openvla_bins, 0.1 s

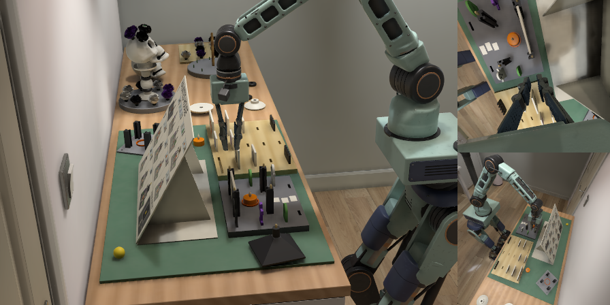R 6 -29 1823, 3 90 44, -99 7 -8, 18. Base. Camera 918, -4 -90 -43

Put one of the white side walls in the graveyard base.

128 119 144 128 128 128 41 128 128 128
